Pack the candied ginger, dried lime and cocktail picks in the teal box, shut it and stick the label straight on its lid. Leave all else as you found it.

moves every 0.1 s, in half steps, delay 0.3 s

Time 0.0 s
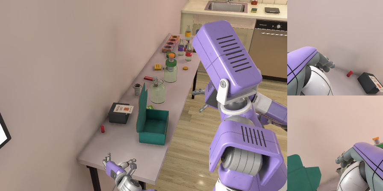C535 R573705532409540497479458588096t515488623i521606624m504606625r487607622e662679454 L472713437525538589596499474096t515512623i521394624m504394625r487393622e548720358

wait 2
R498498507503502500500
R495496516506504501500
R492494526507508500500e497512520
R490492536510510500500e502510529
R486492544513512500500e498518534
R485492552513516497500e494524538
R481494560514518495500e493528540
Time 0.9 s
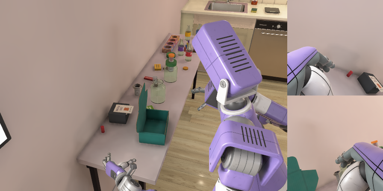C535 R572705535409540501481455587096t515488623i521606624m504606625r487607622e662681456 L472713437525538589596499473096t515512623i521394624m504394625r487393622e548720358

R476496564511518491500e489532549
R472498565510516487500e487532555
R466506564508514484500e480534563
R460510559506512478500e477534565
R452514549502506473500e473534566
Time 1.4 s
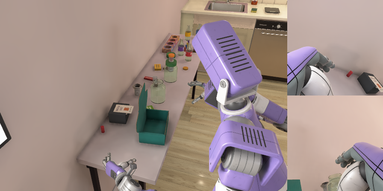C535 R568703550411542518491446584096t515488623i521606624m504606625r487607622e661687467 L472713437525538589596499473096t515512623i521394624m504394625r487393622e548720358

R445516540502496466500e469530574
R439516529504486462500e465524580
R439512516505478458500e465516580
R442504504510468457500e464508578
R445496494514458456500e465500580
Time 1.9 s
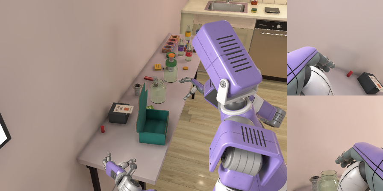C535 R556707565425561524481446582096t515488623i521606624m504606625r487607622e655695484 L472713437525538589596499473096t515512623i521394624m504394625r487393622e548720358

R451486489520450457500e468490580
R457478483524444459500e468482580
R460468475528440464500e467476576
R463462468531436468500e466472571
R466456463533430474500e466470567
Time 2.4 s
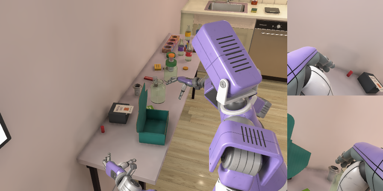C535 R543707565447584511437453562096t515488623i521606624m504606625r487607622e647696505 L473713438525538589596499473096t515512623i521394624m504394625r487393622e548720358

R473452458534430482500e465470560
R479448456533428487500e467468556
R483448455531430491500
R486448455530432497500
R490448457530436500500
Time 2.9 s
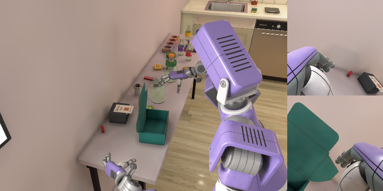C535 R535697556463592510407462501096t515488623i521606624m504606625r487607622e638689523 L472713438525538589596499473096t515512623i521394624m504394625r487393622e548719358

R494450462527442502500
R496454465524448505500e478470530
R497462470519454505500e484470525
R500468474516462505500
R501474482512472506500
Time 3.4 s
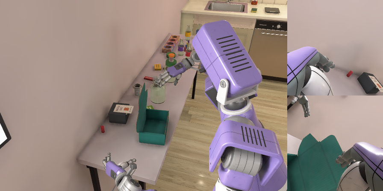C535 R532684545458590512423472443096t515488623i521606624m504606625r487607622e631682534 L472713437525538589596499473096t515512623i521394624m504394625r487393622e548720358

R500482487508480504500
R500492493504488502500
hold
R500500500
hold
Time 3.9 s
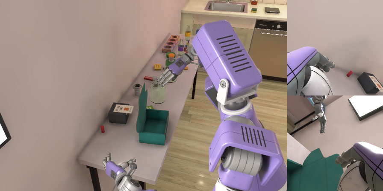C535 R532677540452587511442477422096t515488623i521606624m504606625r487607622e627677538 L472713437525538589596499473096t515512623i521394624m504394625r487393622e548720358

hold
L499484483494506512500t500497501i500501501m500501500r500503500
L499470466487514525500t500489503i500506502m500503501r500506500
L499460456484518532500t500496501i500504501m500505500r500504500
L499462456484518532500t500496501i500506501m500502500r500505500
R500500500 L501460456486518534500t500487502i500510502m500504500
L501462456484518532500t500498500i500498499m500503500r500504500
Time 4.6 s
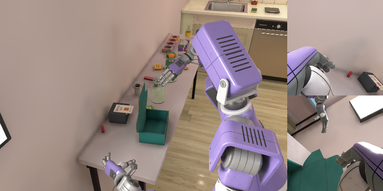C535 R532676539451587510444477421096t515488623i521606624m504606625r487607622e626676539 L472710434525544586595506469096t515508624i521396625m504395626r488396622e547718355

L501462459484518532500t500500499i500494498m500504500r500504500
L500462457484518532500t500504498i500491497m500504500
L500462457484518532500i500494498m500504500
L501462456484518532500i500495498
L503462458484518532500
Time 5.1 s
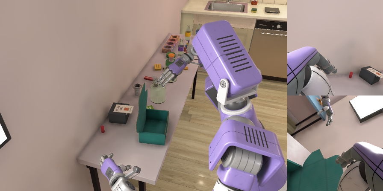C535 R532676539451587510444477421096t515488623i521606624m504606625r487607622e626677539 L472701423523562575584527453082t515501626i521407628m504401626r488403622e541711345

L501464459486518531500t500492501m500501500
L501464459486518531500t499500500i501493498
L503462458484518532500t500501500i501496498
L503462458483518531500i500496498
L501462456483518531500
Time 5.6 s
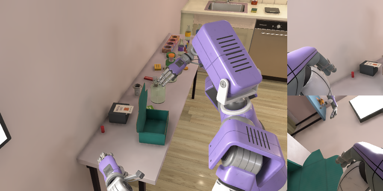C535 R532676539451587510444477421096t515488623i521606624m504606625r487607622e626677539 L472693412514575564567540438082t515502624i520405627m504405626r488404622e537704338

L501464456484518532500i500496498
L503466458484518532500
L503466458484518532500t500496501i500494499m500501500
L503464458484518532500t500485501i500501500m500504500
L503464458484518532500t501473500i500508502m500508500
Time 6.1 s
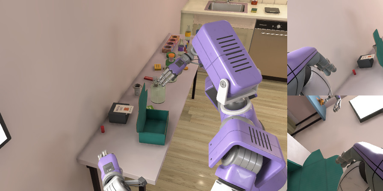C535 R532676539451587510444477421096t515488623i521606624m504606625r487607622e626676539 L472683400499586551541547422081t515501625i521405627m504405626r488404622e534697332

L503466458486518531500t501472497i500514502m500508499
L503466458486518531500t500515499i500498498m500495500
L504464456484518532500i500492497m500492500
L504466456482516532500i500492497
L504468459485516529500
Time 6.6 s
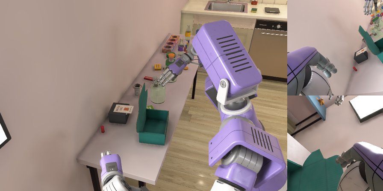C535 R532676539451587510444477421096t515488623i521606624m504606625r487607622e626676539 L472675390482589541517544412057t516482626i521408628m504411626r488404622e533690327

L500480474491510517500t500502499
L500492490
hold
L500502500500500500500
L500500500
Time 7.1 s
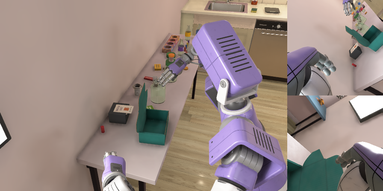C535 R532676539451587510444477421096t515488623i521606624m504606625r487607622e626676539 L472666378463587534492533406082t515502625i521404625m504405625r488404622e532684323

hold
B500498500
B500495500
B500492499
B500488499
B500485498
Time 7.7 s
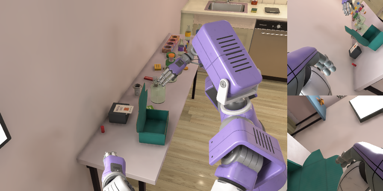C535 R532676540451587510443477421096t515488623i521606624m504606625r487607622e626676539 L472666378463587533492533406082t515502624i521404625m504405625r488404622e532684323

B499481498
B499478498
B499475498
B500472497
B500470497
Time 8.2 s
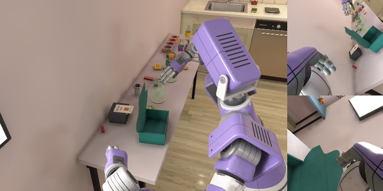C535 R534676547451587510443477421096t515488623i521606624m504606625r487607622e628676545 L473666386463587534491533406082t515502624i521404625m504405625r488404622e533684330

B500467497
B499465497
B499464496
B499462496
B499460496
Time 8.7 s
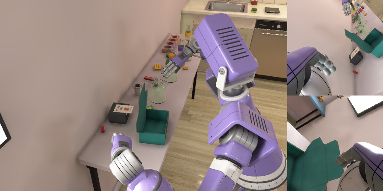C535 R538676561451587511442477421096t515488623i521606624m504606625r487607622e633676559 L476666400463587534491533406082t515502624i521404625m504405625r488404622e535684345

B499460497
B499459496
B499459496
B499458496
B499458496
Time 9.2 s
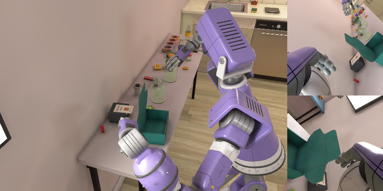C535 R544676581451587511441477422096t515488623i521606624m504606625r487607622e639676578 L481666421464587534489533406082t515502624i521404625m504405625r488404622e539684365

B499459496
B500459496
B500462496
B499462496
B499464497
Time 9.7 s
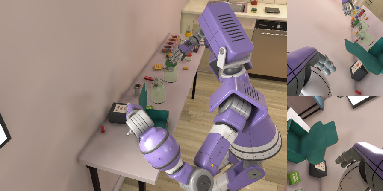C535 R552676602452587512440477423096t515488623i521606624m504606625r487607622e646676598 L486666443464587535488533406082t515502624i521404625m504405625r488404622e543684386

B499466497
B499469497
B499472497
B500475498
B500477498
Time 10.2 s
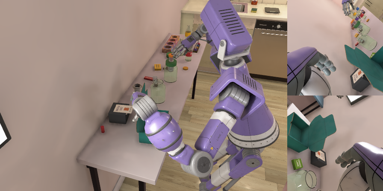C535 R559676621452587513439477424096t515488623i521606624m504606625r487607622e653676615 L490666464465587535487533406082t515502624i521404625m504405625r488404622e547684405

B500480498
B500483498
B500486499
B500490499
B500494499
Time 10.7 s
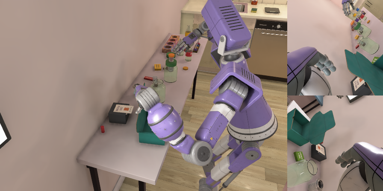C535 R563676635452587513439477424096t515488623i521606624m504606625r487607622e657676627 L494666478465587536486533407082t515502624i521404625m504405625r488404622e550684418

hold
B500498500
B500496500
B500492499
B500488499
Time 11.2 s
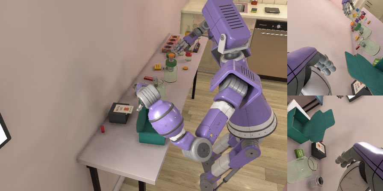C535 R565676639452587513438477425096t515488623i521606624m504606625r487607622e659676632 L494666482465587536486533407082t515502624i521404625m504405625r488404622e551684423

B501484499
B501481498
B501478497
B501475497
B502473498
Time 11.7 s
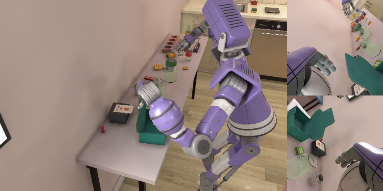C535 R566676644452587514438477425096t515488623i521606624m504606625r487607622e660676636 L496666487465587536485533407082t515502624i521404625m504405625r488404622e552684427

B502470497
B502468497
B501466496
B501464496
B502462496
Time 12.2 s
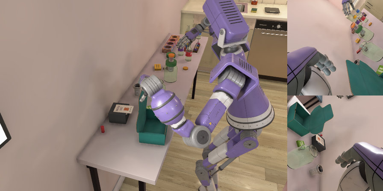C535 R571676658452587514437477425096t515488623i521606624m504606625r487607622e664676648 L498666502466587536484533407082t515502624i521404625m504405625r488404622e553684441

B502461497
B502458496
B502458496
B502458496
B502459496
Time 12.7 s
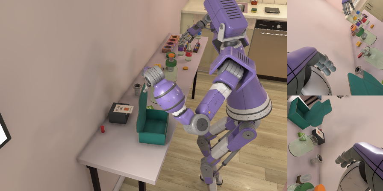C535 R577676677452587515436477426096t515488623i521606624m504606625r487607622e670676666 L502666522466587537483533407082t515502624i521404625m504405625r488404622e557684460

B502459495
B502459495
B502460496
B502461497
B502463497
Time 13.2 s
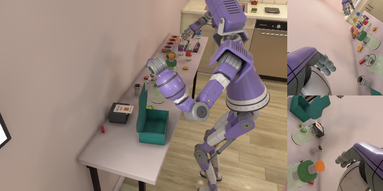C535 R584676699452587515435477427096t515488623i521606624m504606625r487607622e677676686 L507666545467587537482533407082t515502624i521404625m504405625r488404622e561684481

B502464496
B502467496
B502469497
B501471497
B501473497
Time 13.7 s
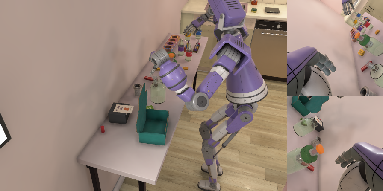C535 R591676718453587516434477428096t515488623i521606624m504606625r487607622e684676704 L512666565467587538480533408082t515502624i521404625m504405625r488404622e565684501

B501477497
B501481498
B501484499
B501487499
B501490499
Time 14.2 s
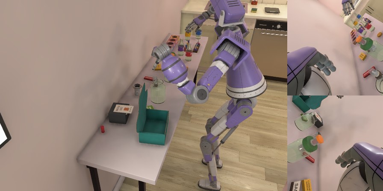C535 R596676732453587516434477429096t515488623i521606624m504606625r487607622e689676718 L516666580468587538480533408082t515502624i521404625m504405625r488404622e568684516

B500494499
hold
hold
hold
hold
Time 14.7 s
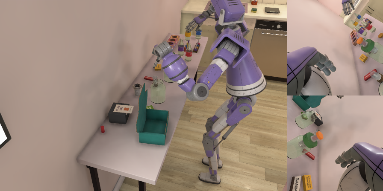C535 R598676737453587516433477429096t515488623i521606624m504606625r487607622e692676723 L517666585468587538479533408082t515502624i521404625m504405625r488404622e569684522

hold
hold
hold
R500502500 L500502500
R498516501499500498500e477540500 L498516501499500498500e501510494
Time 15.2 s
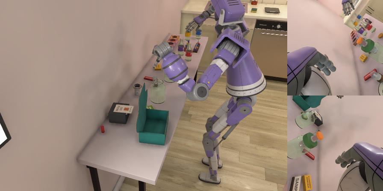C535 R598676737453587517433477429096t515488623i521606624m504606625r487607622e692676723 L517666585468587538479533408082t515502624i521404625m504405625r488404622e569684522

R498534501e454582500 L498536501e501524489
R498544501e446602499 L498548501e499538486
R500536500e450592501 L499536498e497536487
R502524499e456572501 L502522499501500502500e497526490
R502504499501500502500e467542500 L502502499e500508493
Re484516499 L502494499501500502500
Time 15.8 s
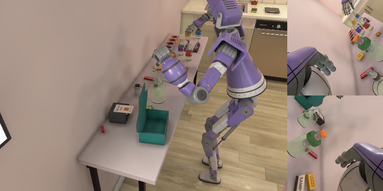C535 R598682737454587516433477429096t515488623i521606624m504606625r487607622e685690723 L517673585469587537480532408082t515502624i521404625m504405625r488404622e570688521

hold
hold
hold
R465524494504488499500 L509534483497488510500
R429548489507476500500 L520566464495474516500
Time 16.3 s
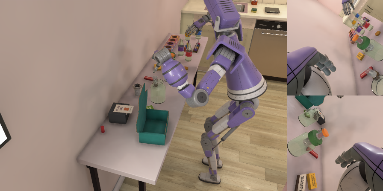C535 R598685737453587516433477429096t515488623i521606624m504606625r487607622e678700723 L517675585468587538479533408082t515502624i521404625m504405625r488404622e569691519

R409560487509470498500 L525584450492466519500
R410562488509470498500 L520584447489466516500
R411562490509472498500 L504594459486468511500e580570522
R409564490507474500500 L486604478485470504500
R409560490507476500500 L470604500486476498500
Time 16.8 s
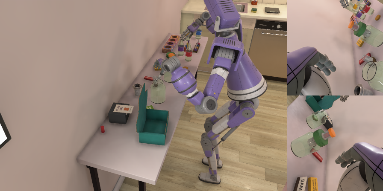C535 R584694735452587513445481419096t515488623i521606624m504606625r487607622e675697727 L520687577453583528492528404082t515502624i521404625m504405625r488404622e582702517

R409560490507476500500e423490521 L463604514486478495500
R409556490508478501500e406518506 L457602523487482493500
R403554489507478502500 L458604530487482490500
R403552489506478501500 L460602531487482487500e481522535
R403550486506478501500 L466596528488482484500e478522537
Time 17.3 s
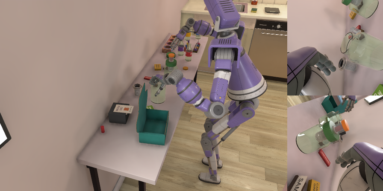C535 R562710732451587507465488407096t515488623i521606624m504606625r487607622e661689735 L515713574447585506515516402082t515502624i521404625m504405625r488404622e596715523

R405552485507478500500 L479562519491490489500
R409554487507478500500 L493524508496496495500
R416564486507474502500
R430570491507474502500
R459550496506484501500
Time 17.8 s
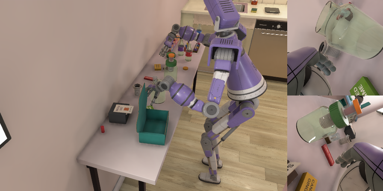C535 R540722729450587502481492402096t515488623i521606624m504606625r487607622e632697731 L507734579457590492528505404082t515502624i521404625m504405625r488404622e593719530

R486518498
hold
hold
R501502502500500500500
R500502500
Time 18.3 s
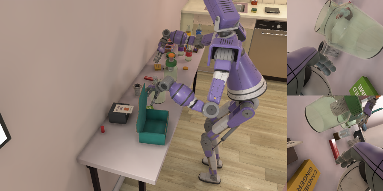C535 R525734727450587498498497400096t515488623i521606624m504606625r487607622e612696724 L507734579457590491529504404082t515502624i521404625m504405625r488404622e593720530

R503518498 L499518498
R511546494 L500548493
R515568493t500502500i500499500r500497500 L500570493t500497500i500502500m500501500r500503500
R511570494500498500500t500506502i500497501m500498500 L501570494t500492501i500505501m500502500
R506558498t500502501i500497501m500497500 L500558497t500495500i500506500m500505500r500504500
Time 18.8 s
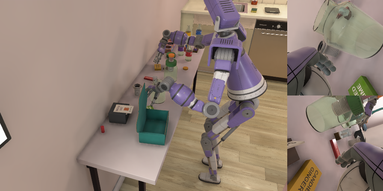C535 R526736727450586498498497400096t515488623i521606624m504606625r487607622e613697724 L507737579457590491528504404082t515502624i521404625m504405625r488404622e593720530

R502544499m500497500 L499544498m500505500r500503500e515512513
R500526500 L500528500t500498500i500501500m500501500
Lt500492500i500504500m500502500
R500502500 Lt499500500i501500500r500501500
L500502500t500502500
